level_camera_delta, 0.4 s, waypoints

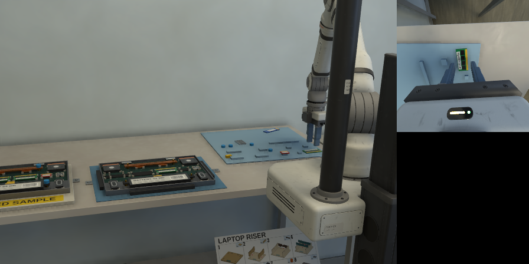R 437 560 1709, 0 100 0, 33 0 -94, 38. Base. Camera 1430, 0 30 95, 100 -1 0

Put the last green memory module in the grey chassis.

R501533502501500500500 B500500500
